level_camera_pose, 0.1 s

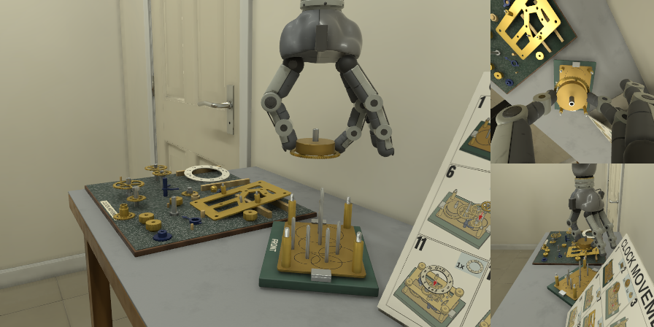R 105 97 600, 0 100 1, 99 0 -15, 51, tips 0 -39 176, 30 94 177, 0 35 178, -30 94 177. Base. Camera 267, 0 22 97, 100 -1 0
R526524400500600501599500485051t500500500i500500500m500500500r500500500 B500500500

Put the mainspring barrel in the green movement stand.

R529527398500600501598500481036t500513497m500480495
